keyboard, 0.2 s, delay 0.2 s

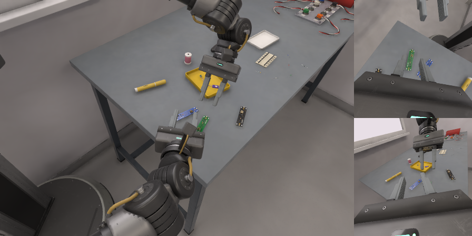R 33 480 391, 16 17 97, 99 0 -17, 40. L 108 512 485, -30 76 -58, -89 0 46, 34. Camera 618, 2 78 63, 100 -2 0

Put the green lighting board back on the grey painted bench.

esc
